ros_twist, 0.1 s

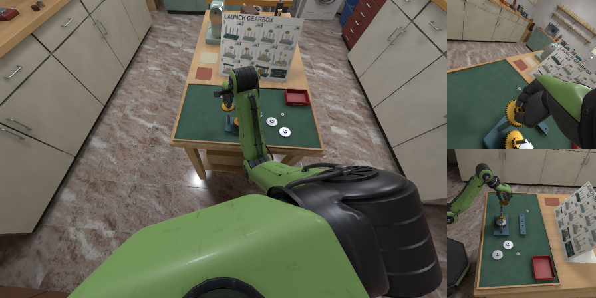R 551 -171 152, 0 0 -100, 100 -6 0, 10, tips 15 34 124, 24 59 126, 6 59 125, -10 43 56. Base. Camera 110 -19 639, 43 -13 -89, -29 -96 0

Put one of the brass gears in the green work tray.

twist: {linear: {x: 0.121, y: 0.176, z: -0.124}, angular: {x: -0.01, y: 0.02, z: 0.61}}
gripper: {position: 0.000}
thumb: {thumb_x: 0.000, thumb_y: 0.000, thumb_z: 0.000}
index: {index_x: 0.000, index_y: 0.000, index_z: 0.000}
middle: {middle_x: 0.000, middle_y: 0.000, middle_z: 0.000}
ring: {ring_x: 0.000, ring_y: 0.000, ring_z: 0.000}
cmd_vel: {linear: {x: 0.000, y: 0.000}, angular: {z: 0.00}}
